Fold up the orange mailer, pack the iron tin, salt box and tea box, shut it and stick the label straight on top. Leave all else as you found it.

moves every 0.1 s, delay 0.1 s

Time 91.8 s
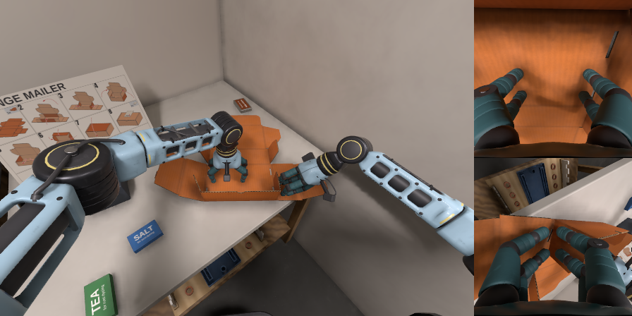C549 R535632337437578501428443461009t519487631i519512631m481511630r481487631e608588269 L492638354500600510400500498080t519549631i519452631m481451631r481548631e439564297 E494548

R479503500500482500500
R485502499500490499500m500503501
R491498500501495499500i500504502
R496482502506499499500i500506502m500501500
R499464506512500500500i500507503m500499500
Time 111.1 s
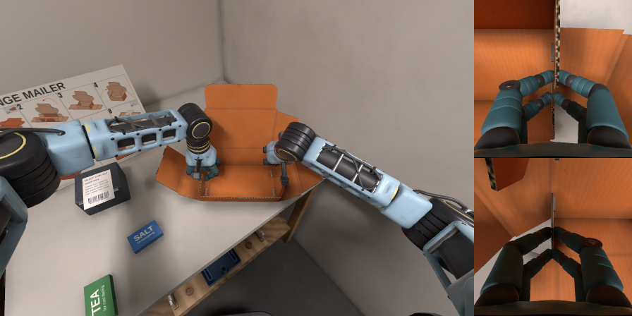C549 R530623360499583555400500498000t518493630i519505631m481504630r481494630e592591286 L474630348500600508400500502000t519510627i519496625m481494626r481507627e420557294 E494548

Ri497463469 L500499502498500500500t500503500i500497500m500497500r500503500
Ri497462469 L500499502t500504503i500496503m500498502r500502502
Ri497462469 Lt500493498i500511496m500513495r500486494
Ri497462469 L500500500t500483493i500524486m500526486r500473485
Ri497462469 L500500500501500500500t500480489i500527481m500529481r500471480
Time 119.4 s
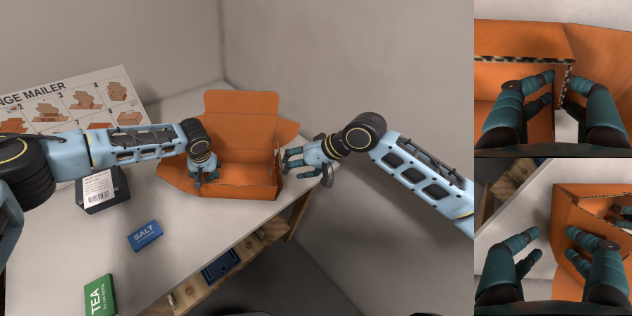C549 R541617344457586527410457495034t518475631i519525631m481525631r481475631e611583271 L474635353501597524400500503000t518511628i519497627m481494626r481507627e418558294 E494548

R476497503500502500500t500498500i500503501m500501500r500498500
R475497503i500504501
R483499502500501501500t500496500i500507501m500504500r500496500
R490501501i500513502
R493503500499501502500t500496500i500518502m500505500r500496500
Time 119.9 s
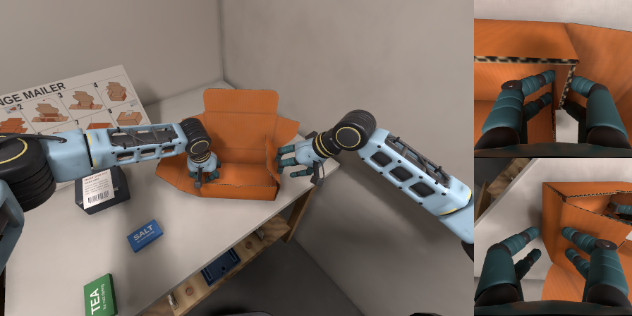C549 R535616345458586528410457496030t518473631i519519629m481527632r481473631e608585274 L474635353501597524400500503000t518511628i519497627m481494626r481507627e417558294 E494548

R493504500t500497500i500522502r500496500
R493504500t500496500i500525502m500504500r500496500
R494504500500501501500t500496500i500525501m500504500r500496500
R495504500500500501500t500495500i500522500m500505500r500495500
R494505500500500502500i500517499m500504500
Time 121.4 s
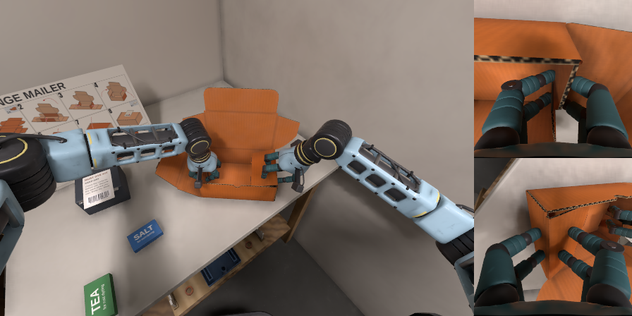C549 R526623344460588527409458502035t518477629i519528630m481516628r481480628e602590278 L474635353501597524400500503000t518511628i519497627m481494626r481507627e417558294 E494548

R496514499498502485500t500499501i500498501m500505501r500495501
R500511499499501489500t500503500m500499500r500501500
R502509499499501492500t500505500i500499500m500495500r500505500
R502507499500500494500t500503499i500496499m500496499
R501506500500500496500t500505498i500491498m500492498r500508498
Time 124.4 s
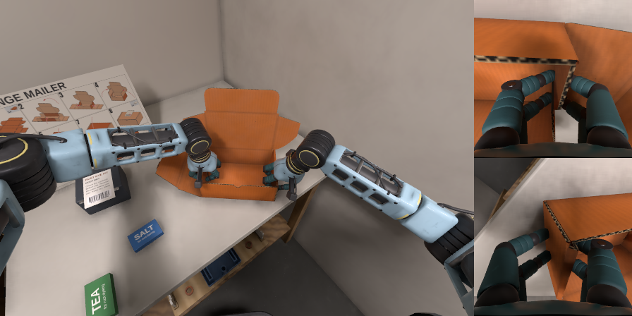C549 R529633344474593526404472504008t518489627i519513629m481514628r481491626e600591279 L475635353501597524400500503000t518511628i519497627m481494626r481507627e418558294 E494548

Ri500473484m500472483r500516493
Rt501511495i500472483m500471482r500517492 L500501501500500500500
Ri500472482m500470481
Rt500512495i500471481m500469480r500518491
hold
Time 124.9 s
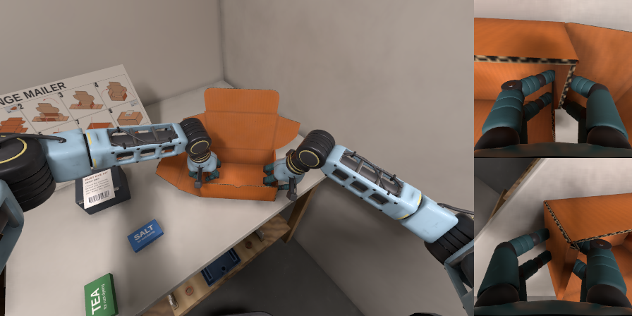C549 R529633343475593526404473504005t519490626i519511628m481512628r481492626e600591279 L475635353501597525400500503000t518511628i519497627m481494626r481507627e418558294 E494548

L500500500500500500500
hold
hold
hold
L500500500500500500500
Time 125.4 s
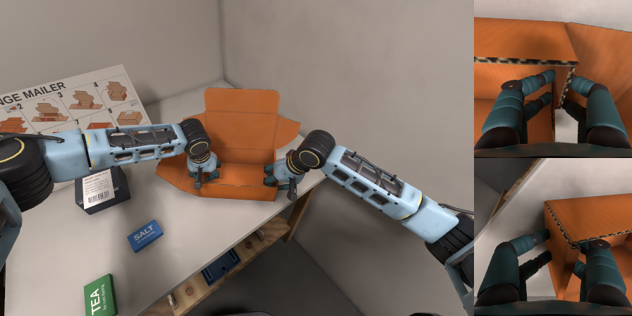C549 R529633343475593526404473504003t518490626i519510628m481511627r481492625e600591279 L475635353501597526400500503000t518511628i519497627m481493627r481506627e417558293 E494548

hold
Ri500474482m500471480r500516493
hold
Rt501509496i500476484m500474483r500514494 Lt500491496i500513492m500515492r500485492
R500506500502500500500t501504500i500482490m500480489r500507499 Lt500497499i500505498m500506498r500494498
R500506499504500500500t500501501i500486493m500485492r500502501 L500500500t500501500i500499500m500499500r500501500
R500506499504500500500t500499501i500489494m500487493r500499502 L500495499497499500500t500503500i500497500m500497500r500503500
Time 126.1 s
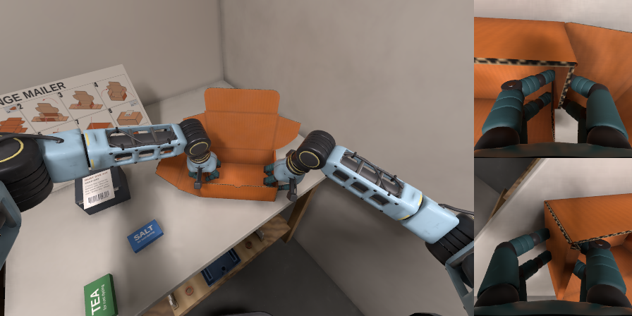C549 R529633343475593527404473504004t519490627i519510628m481511628r481491626e600591279 L475635353501597526400500503000t518511629i519496627m481493627r481507628e417558293 E494548

Rt500499501i500492496m500490495r500498502 L499487498496499501500t500504500i500495500m500495500r500505500
Rt500499501i500495497m500491496r500498502 L498471497t500509501i500486502m500490502r500511502
Rt500499501i500497499m500493497 L498456497t500509502i500486503m500490503r500511503
Ri500499499m500495498r500501500 L498445496499500500500i500489503m500491503
Ri500499500m500496498 L500441497500500499500t500498501i500500502m500500502r500499502e492473496
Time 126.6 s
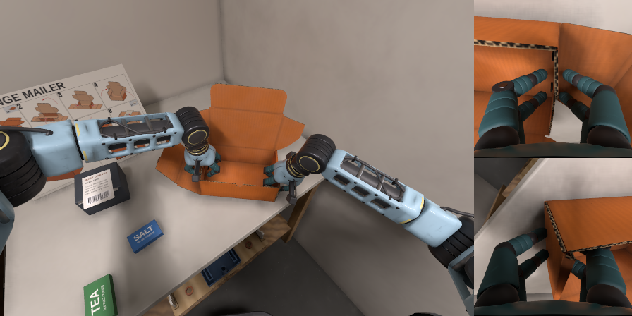C549 R529634343475592530404473503007t518485629i519509627m481510626r481486629e601592277 L474626352500597523400500503022t518522630i519483630m481482629r481518630e416555293 E494548

Rm500497499r500501499 L507448498499500493500t500490501i500502501m500502501r500497501e493478496
Ri500499500 L517459499499499486500i500504500r500496500e492490496
Ri500499500m500497499 L525475500498499479500t500495500i500505500m500504500r500495500e491502496
L530487500498498475500t500498500m500504500
Rt500504500i500495499m500493498r500504500 L532495501499498474500i500501500m500502500r500499500
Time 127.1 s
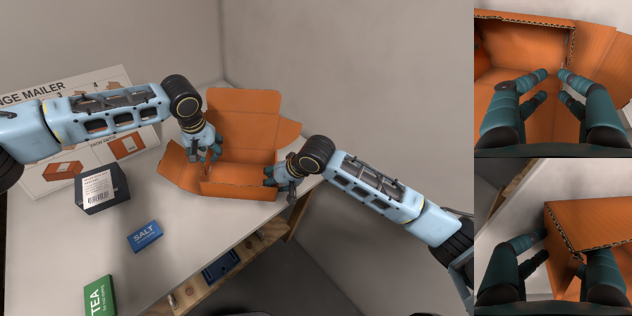C549 R529634343475592530404473503009t518485629i519511628m481511627r481486629e601592277 L479609351515596522401515502011t518513631i519486631m481484631r481514631e413548291 E494548

L533498502499498473500t500496498i500504498m500504498r500495498
L534500502499498472500t500500499i500501500m500502500r500499500
Rr500504499 L534501501499498472500t500501500
Rt500503499 L534501501499498472500i500499501
L534501501499498472500
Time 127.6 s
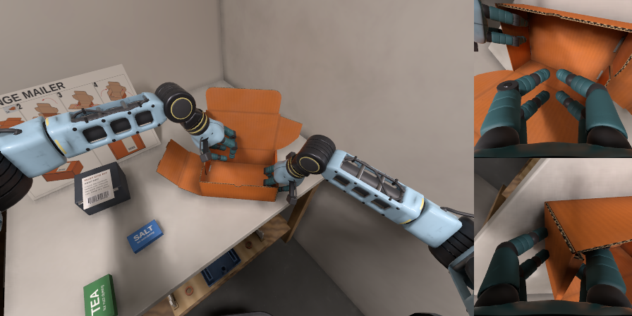C549 R529634343475592530404473503007t518486630i519510628m481510627r481487629e601592277 L493608352547586521413549499008t518512631i519488631m481488631r481512631e410556290 E494548

Ri500496499 L534501502499498472500
L534501502499498472500
L535502502499497471500e507534496
L537503502499497472500
L542504504499498476500
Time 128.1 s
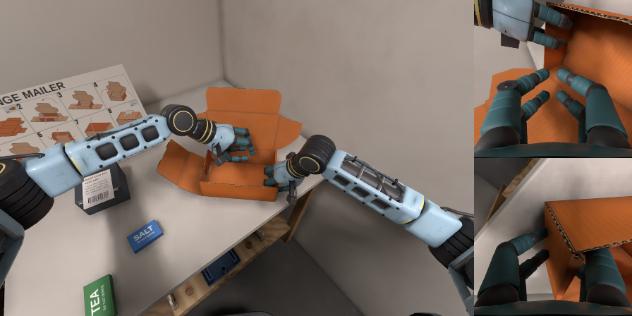C549 R529634343475592530404473503007t518487630i519510629m481510627r481487629e601592277 L508607353575563521437577495009t518513631i519488631m481488631r481512631e411568289 E494548

L547506507500498482500
L551507509500499489500
L552508511
L547508510
L540507508
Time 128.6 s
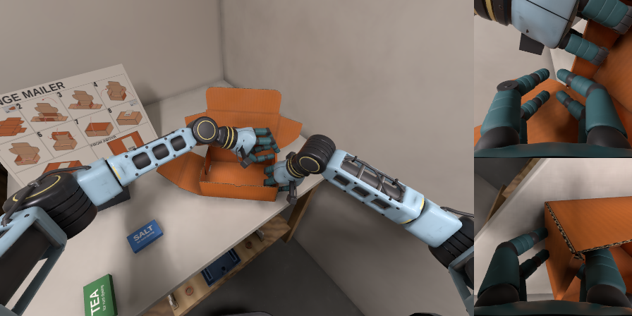C549 R529634343475592530404473503007t518487630i519510629m481510627r481487629e601592277 L527609357586547521453588494009t518513631i519488631m481488631r481512631e424578290 E494548

Rt500504499i500497499m500494499r500504499 L526510505
L514514502
Rm500494498 L504518500
L500519499e506507497
L498520499e505507497
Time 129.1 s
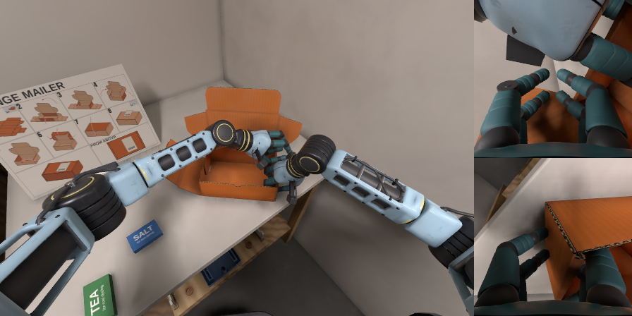C549 R529634343475592530404473503007t518487630i519510629m481511628r481488629e601592277 L535614359586547521453588494009t518513631i519488631m481488631r481512631e435580291 E494548

L498520498
R499502500 L499519499
Lt500511504
Lt500516506r500505502
Lt500519507r500508503
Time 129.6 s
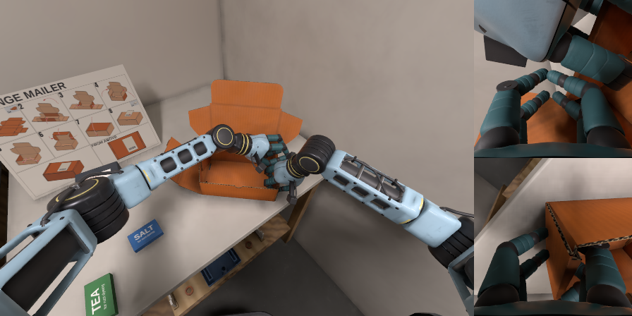C549 R530634343475592530404473503007t518487630i519510629m481510628r481488629e601592278 L535617360585547521453588493000t518499626i519486631m481488631r481507629e437581292 E494548

Lt500521508r500509503
Lt500524508r500510503
L501513499t501526508r500511503
Lt501528508r500512504
Rr500505498 L501514499t501530508
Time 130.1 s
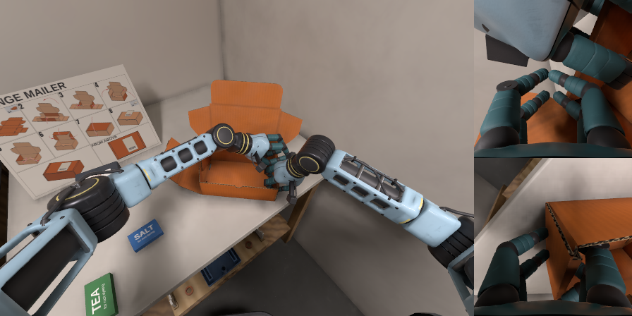C549 R530634344475592530404473503007t518487629i519510629m481510628r481488629e601592278 L535617360585548521452588493000t519502627i519487631m481488631r481508630e437581292 E494548

L501515499t500532507r500512504
Lt500533506r500512503
Lt500534506r500512503
Lt500535505r500512503
hold
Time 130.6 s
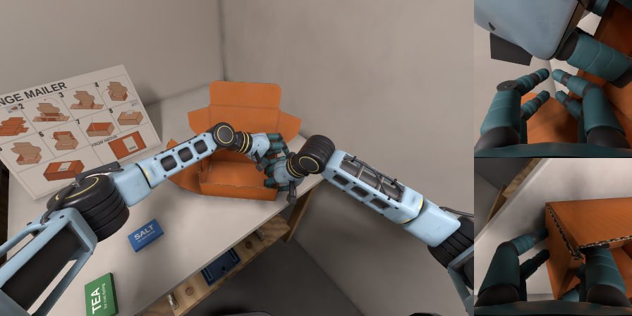C549 R530634344475592530404473503007t518487629i519510629m481511628r481488629e601592278 L535616360585548521452588492003t518506629i519487631m481488631r481512631e437580293 E494548

Lt500534505
hold
Lt501533504
hold
Lt501534504
hold
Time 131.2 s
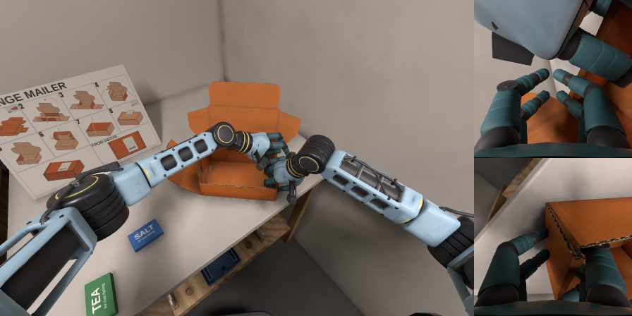C549 R530634344475592530404473503007t518487629i519510629m481511628r481488629e601592278 L535616360585549522452587492004t519508630i519487631m481488631r481513631e437580293 E494548

hold
Lt500534505
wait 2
Rt500505497i500494497m500491495r500507497 L501505498r500509502
Rt500511495i500485493m500482491r500515493 L501492498r500508502
Rt500513494i500482491m500479489r500518491 L500485498
R500500501m500479488 L496483497502500499500t501531500i500496500m500496500r500506500
R507498506 L480484493500500504500t501521499r500499499
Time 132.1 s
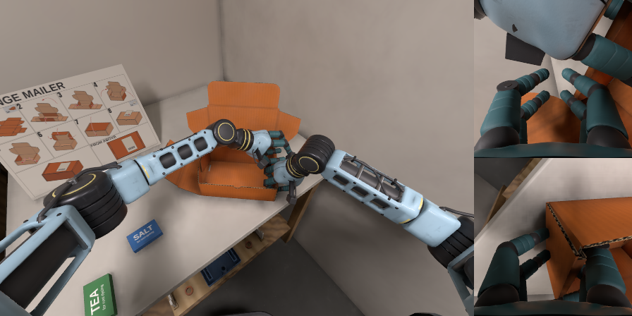C549 R529634343475592529404473503004t518489628i519510629m481511628r481490628e600592277 L535613359585549521452587492020t518524634i519487631m481488631r481520633e436578292 E494548

R514498511t500508496i500486493m500483491r500512494 L464486488497500511500t500511498r500496498e466474504
R515497511t500503499i500495498m500494498r500504499 L451489484495500518500t500501499e459465503
R511496507t500499500i500501500m500501500r500499500 L444491481493500521500t500494499r500497499e459461501
R504487503t500497500i500503500m500503500r500497500 L440493480492500523500t500480499
R501476501t500495500i500505500m500505500r500495500 L439494480492500523500t500480499r500499500
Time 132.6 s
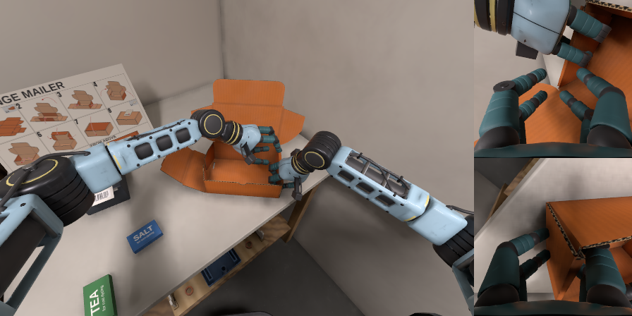C549 R533634345475592529404473503007t518488628i519511629m481512629r481489628e602590276 L523608355577561520440579489038t519538633i519483631m481484631r481518631e423569293 E494548

R499461502t500492501i500509501m500507501r500492501 L445495482493500521500t499485499
R498452503t500492502i500509501m500507501r500493502 L453495486494500519500t500499499i500494500m500494500r500505500
R489452508501501495500t500495502i500506501m500506501r500494502 L462495491499500516500t500503499
R477459514502503490500i500502501m500503501 L466495496504501516500
R463472520504504483500t500503500i500493499m500494499r500505499 L464495499510501517500e485478495
